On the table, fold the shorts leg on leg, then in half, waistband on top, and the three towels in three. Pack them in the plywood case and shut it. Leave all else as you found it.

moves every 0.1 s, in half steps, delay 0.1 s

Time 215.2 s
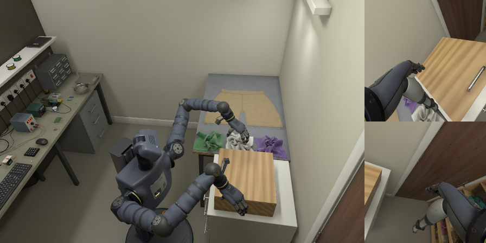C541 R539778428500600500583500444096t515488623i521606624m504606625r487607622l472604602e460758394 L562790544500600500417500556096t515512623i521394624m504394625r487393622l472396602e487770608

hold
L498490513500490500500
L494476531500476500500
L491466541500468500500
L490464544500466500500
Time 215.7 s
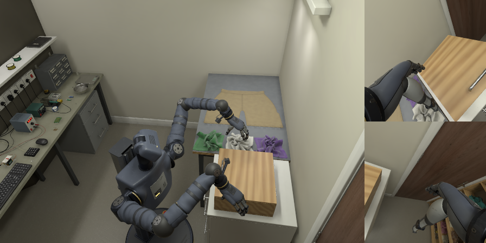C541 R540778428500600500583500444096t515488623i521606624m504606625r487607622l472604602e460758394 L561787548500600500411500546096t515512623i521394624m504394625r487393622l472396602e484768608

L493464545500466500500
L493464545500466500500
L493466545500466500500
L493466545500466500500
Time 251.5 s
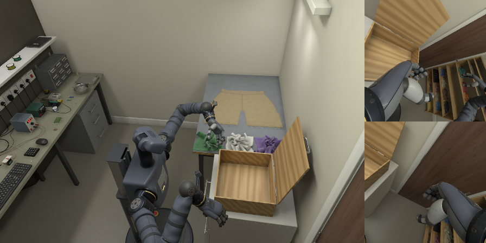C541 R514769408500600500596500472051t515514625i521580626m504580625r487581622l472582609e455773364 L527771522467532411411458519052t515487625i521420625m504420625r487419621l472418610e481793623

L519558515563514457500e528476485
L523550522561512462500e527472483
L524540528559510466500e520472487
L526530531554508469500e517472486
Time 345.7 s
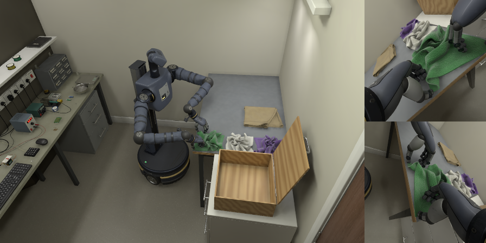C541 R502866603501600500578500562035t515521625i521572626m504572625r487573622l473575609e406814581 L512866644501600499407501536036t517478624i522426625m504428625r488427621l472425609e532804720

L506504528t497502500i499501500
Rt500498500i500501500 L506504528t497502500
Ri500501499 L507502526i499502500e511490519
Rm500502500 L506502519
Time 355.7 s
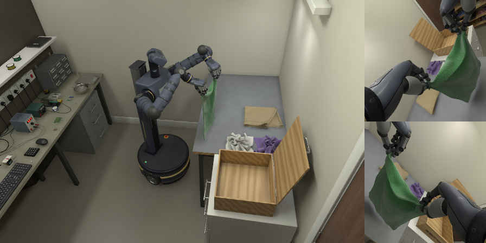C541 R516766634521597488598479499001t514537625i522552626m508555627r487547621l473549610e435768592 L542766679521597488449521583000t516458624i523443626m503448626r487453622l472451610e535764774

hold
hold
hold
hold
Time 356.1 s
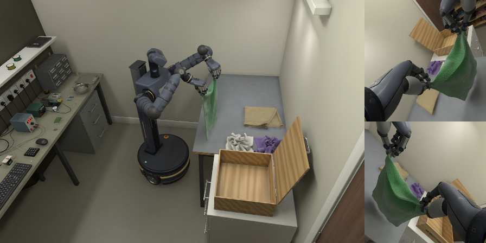C541 R516766634521597488598479499001t514537625i522552626m508555627r487547621l473549610e435768592 L542766679521597488449521583000t516458624i523443626m503448626r487453622l472451610e535764774

hold
hold
hold
hold
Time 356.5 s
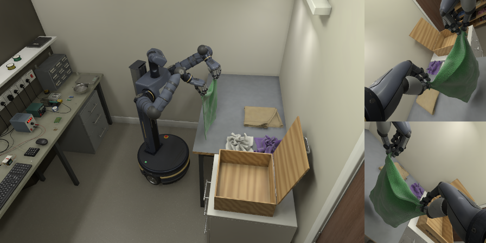C541 R516766634521597488598479499001t514537625i522552626m508555627r487547621l473549610e435768592 L542766679521597488449521583000t516458624i523443626m503448626r487453622l472451610e535764774

hold
hold
hold
hold
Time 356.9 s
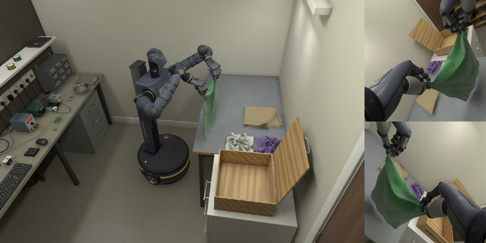C541 R516766634521597488598479499001t514537625i522552626m508555627r487547621l473549610e435768592 L542766679521597488449521583000t516458624i523443626m503448626r487453622l472451610e535764774

hold
hold
hold
hold
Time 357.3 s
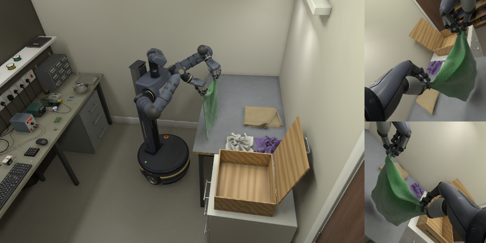C541 R516766634521597488598479499001t514537625i522552626m508555627r487547621l473549610e435768592 L542766679521597488449521583000t516458624i523443626m503448626r487453622l472451610e535764774

hold
hold
hold
hold
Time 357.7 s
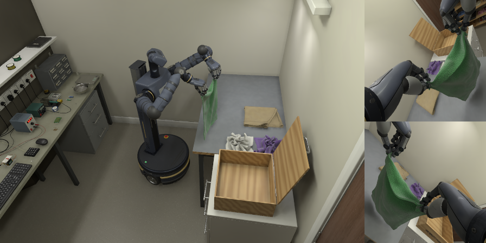C541 R516766634521597488598479499001t514537625i522552626m508555627r487547621l473549610e435768592 L542766679521597488449521583000t516458624i523443626m503448626r487453622l472451610e535764774

hold
B500500501
B500500510
B500500526
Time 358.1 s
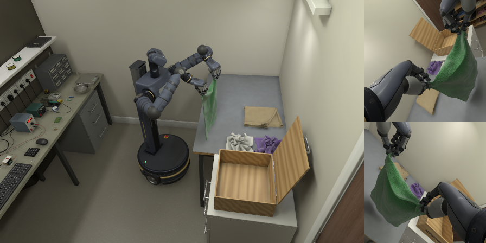C541 R516766634521597488598479499001t514537625i522552626m508555627r487547621l473549610e436768592 L542766679521597488449521583000t516458624i523443626m503448626r487453622l472451610e534764775

R502500504 B500500544
L502498508 B500500557
B500500564
R500498504 B500500565
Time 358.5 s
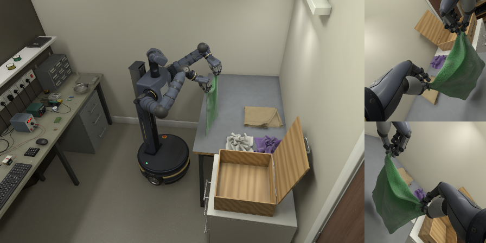C541 R527766649522597491597479512001t515537625i522552626m508555627r487547621l473549610e456768596 L547766697523597491438521575000t515458624i523444626m503448626r487453622l472451610e524764793

B500500559
B500500549
R498500496 B500500534
L500500496 B500500516
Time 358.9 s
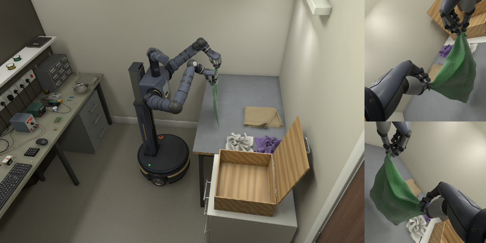C541 R538765669524597494594479528001t515537625i522552626m508555627r487547621l473549610e474768604 L548766720524597495426522564000t515458624i523444626m503448627r487453622l472451610e512764808

R499500494
L499500494
hold
hold
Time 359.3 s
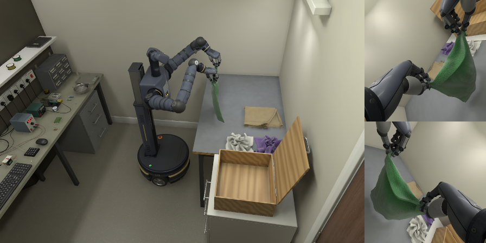C541 R538766670524597495593479530001t515537625i522552626m508555627r487547621l473549610e475768604 L548766721524597495425521563000t515458624i523444626m503448627r487453622l472451610e512764808

hold
R492502502 L493502504
R484504500501502502500 L484504504501498502500
R473506501 L474506507499498503500
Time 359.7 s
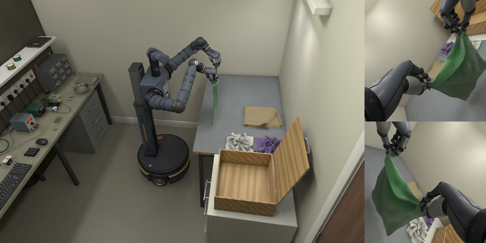C541 R537766670524597495593479529001t515537625i522552626m508555627r487547621l473549610e474768603 L548766721524597495425521563000t515458624i523444626m503448627r487453622l472451610e511764809

R466506505502504504500 L469506510499496503500
R464508506 L467508515500496504500
R465508503502504504500 L467508515500496504500
R465508503502504504500 L466508512500496504500
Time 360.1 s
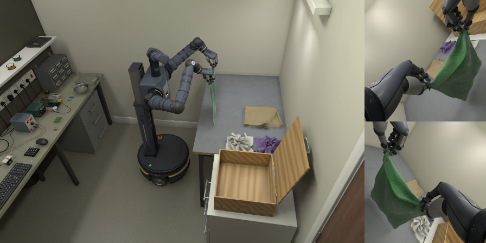C541 R530768671522598496594480527001t515537625i522552626m508555627r487547621l473549610e472768602 L541768724521598496423519560000t515458624i523444626m503448627r487453622l472451610e510764812

R465508503500504504500 L467508511500496504500
R465508503500502504500 L468508513500498504500
R466508505502502504500 L468508513500498504500
R472506504502504504500 L473506510
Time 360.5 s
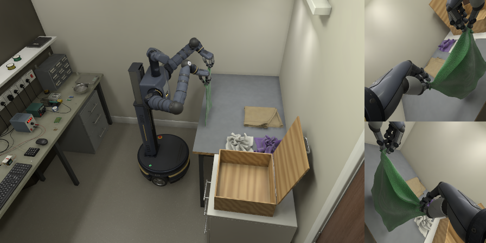C541 R523770671519598496595483524001t515537625i522552626m508555627r487547621l473549610e470768600 L534770726518598496421517559000t515458624i523444626m503448627r487453622l472451610e508765814

R480504502 L481504506501498502500
R488502500 L490502503501498502500
R496500500501500502500
R500500500 L501500502
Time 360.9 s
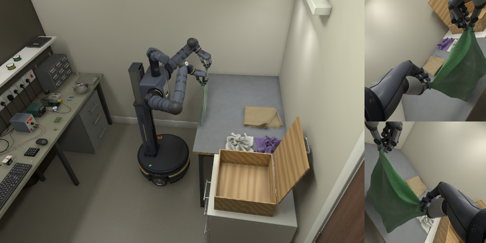C541 R519770672518598496596484522001t515537625i522552626m508555627r487547621l473549610e470767600 L530770727517598497420516557000t515458624i523444626m503448627r487453622l472451610e508764815

hold
hold
hold
hold
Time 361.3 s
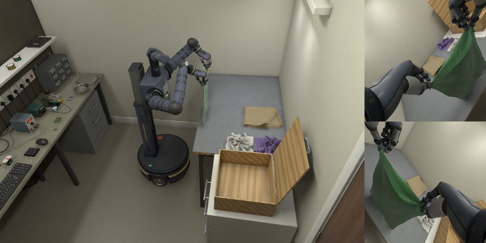C541 R519770672517599497596484522001t515537625i522552626m508555627r487547621l473549610e470767600 L530771728517598497420516558000t515458624i523444626m503448627r487453622l472451610e507764815

hold
hold
hold
hold
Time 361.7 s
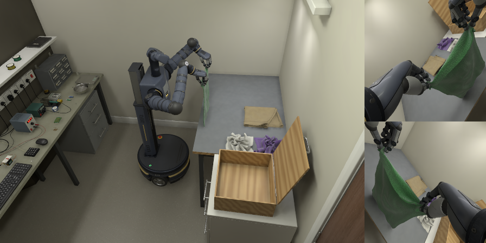C541 R519770672517599497596484522001t515537625i522552626m508555627r487547621l473549610e470767600 L530771728517598497420516558000t515458624i523444626m503448627r487453622l472451610e507764815

hold
hold
hold
hold
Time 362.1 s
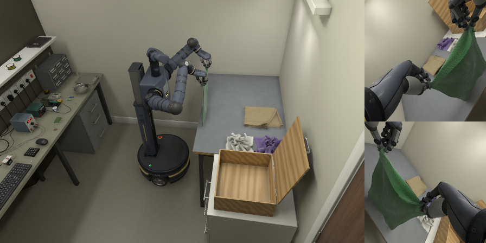C541 R519770672517599497596484522001t515537625i522552626m508555627r487547621l473549610e470767600 L530771728517598497420516558000t515458624i523444626m503448627r487453622l472451610e507764815

hold
hold
hold
hold
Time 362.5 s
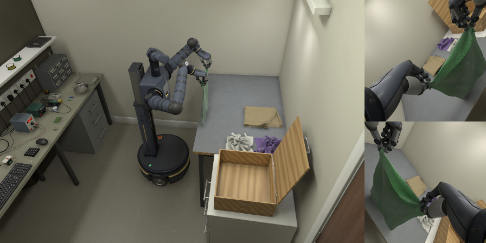C541 R519770672517599497596484522001t515537625i522552626m508555627r487547621l473549610e470767600 L530771728517598497420516558000t515458624i523444626m503448627r487453622l472451610e507764815

R502500499 L499500498
R505508493 L505504493
R510516485 L511508487
R519526476 L521514480
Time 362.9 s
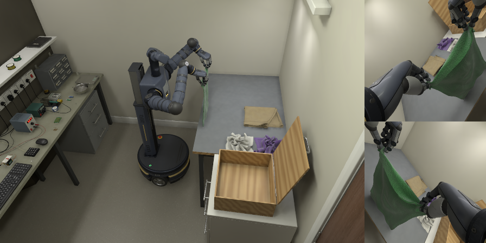C541 R520772671517599497596484522001t515537625i522552626m508555627r487547621l473549610e469769599 L531771727517598497420516557000t515458624i523444626m503448627r487453622l472451610e508765814

R529534473 L529520473e511504487
R537538475 L535526476501500502500
R540538481499500503500 L539530483499500503500
R542536486e502518495 L542534486499500503500
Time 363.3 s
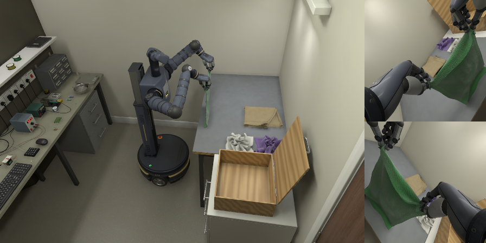C541 R525778666517599497596484522001t515537625i522552626m508555627r487547621l473549610e469774596 L536775722517599497420515558000t515458624i523444626m503448627r487453622l472451610e510765811

R544534490501500502500 L543536488
R542536489502500504500 L543536490501500502500
R542536489 L543538490501500502500
R542538489499500503500 L543538490500500504500
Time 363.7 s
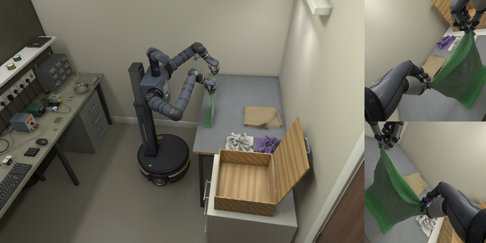C541 R535786663514599497597487522001t515537625i522552626m508555627r487547621l473549610e470778596 L546783719515599497419514558000t515458624i523444626m503448627r487453622l472451610e514770809

R540538490499500503500 L541538491
R539538492 L539538492501500502500
R538538491501500502500 L538538491501500502500
R538540491 L538540491
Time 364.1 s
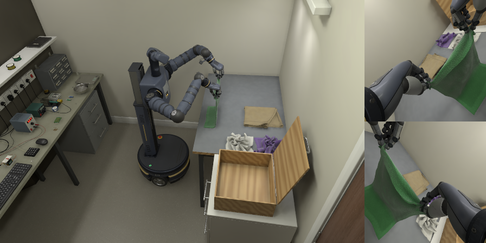C541 R543794661512599497597489523001t515537625i522552626m508555627r487547621l473549610e472783597 L555791718512599498419511558000t515458624i523444626m503448627r487453622l472451610e516775807

R540542490501500502500 L539540492501500502500e508518493
R539542492500500504500 L539540492e507514492
R539538492 L539540492499500503500
R538538491501502502500 L539540492499500503500
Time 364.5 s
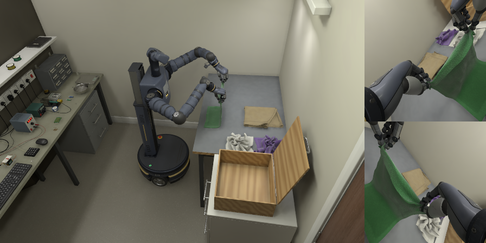C541 R553804659509600498597491523001t515537625i522552626m508555627r487547621l473549610e476789598 L564801715510599498419509558000t515458624i523444626m503448627r487453622l472451610e519780805

R538540491501500502500 L539540492502500504500
R539540492500500504500e516512512 L539540492502500504500
R541540491500500504500e517512514 L541540491500500504500
R541540491502500504500e513512511 L539540492500500504500
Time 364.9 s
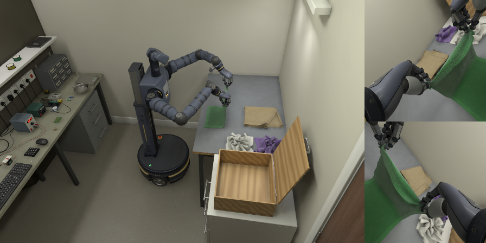C541 R560812658507600498597493522001t515537625i522552626m508555627r487547621l473549610e478791600 L572809714507600499419507558000t515458624i523444626m503448627r487453622l472451610e521783802

R539540492500500504500e514514513 L539538492500500504500
R538536491500500504500 L539538492500500504500
R541538491500500504500 L541538491502500504500
R541540491500502504500 L541540491502498504500
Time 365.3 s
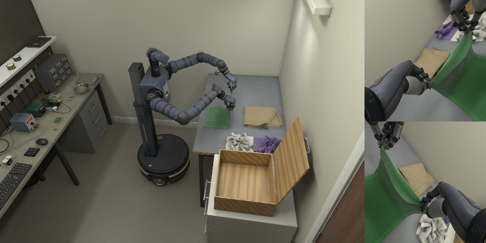C541 R569820656503600499597497523001t515537625i522551626m508555627r487547621l473549610e482794604 L580817712504600499419504558000t515458624i523444626m503448627r487453622l472451610e523787797

R541538491502500504500 L541538491500498504500
R538538491501500502500 L539540492
R538538491 L539538492501500502500
R539540492500500500500 L539538492
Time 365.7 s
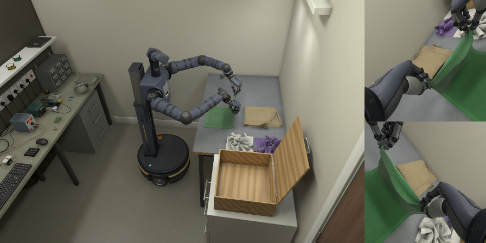C541 R578829654500600500597500522001t515537625i522551626m508555627r487547621l473549610e487798609 L589826710500600500418500557000t515458624i523444626m503448627r487453622l472451610e525792791

R539540492 L539538492
R538538491 L539540492e504516473
R538538491 L537538493e506514469
R530530493 L531530494e504512473
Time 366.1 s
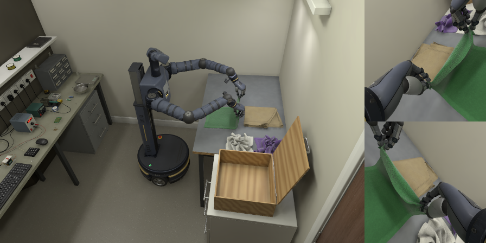C541 R588838652500600500597500522001t515537625i522551626m508555627r487547621l473549610e492802616 L599836708500600500418500558000t515458624i523444626m503448627r487453622l472451610e527796782

R520524496 L520522496e503510480
R512510498 L511510499
hold
hold
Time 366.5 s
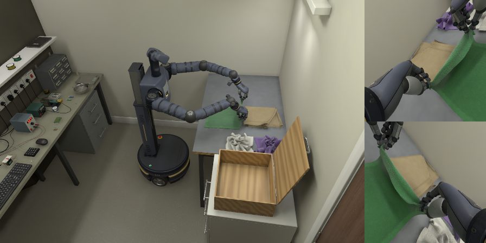C541 R592843652500600500597500522001t515537625i522551626m508555627r487547621l473549610e494804618 L603840708500600500418500558000t515458624i523444626m503448627r487453622l472451610e527798779

hold
hold
R491500500500500504500 L492500502499500503500
R481500503500500509500 L481500503501500506500
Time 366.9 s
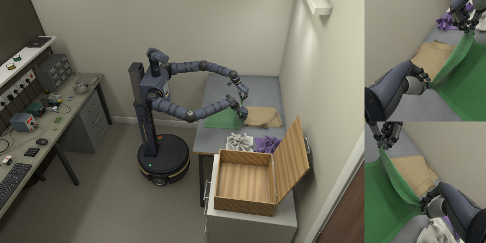C541 R592843652500600500597500522001t515537625i522551626m508555627r487547621l473549610e494803618 L603840708500600500418500558000t515458624i523444626m503448627r487453622l472451610e527798779

R472498506501500511500 L471500505503500510500
R464500506502500512500 L464500508503500514500
R463500504503500514500 L461502508504500516500
R464502506504500516500 L461504508504502516500
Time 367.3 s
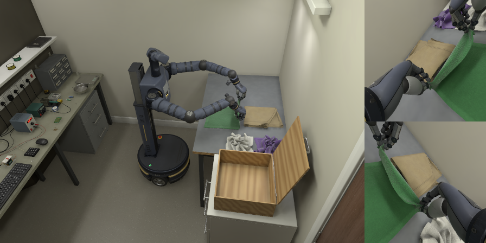C541 R586843653493600501597507522001t515537625i522551626m508555627r487547621l473549610e492803617 L597840709493600501418494557000t515458624i523444626m503448627r487453622l472451610e527797782

R465504507503500514500 L463506507503500514500
R464508506503500514500e491494487 L464510508502500512500
R464512506503500514500i496475487 L461514508502500512500
R467514506502500512500 L463518507503500514500
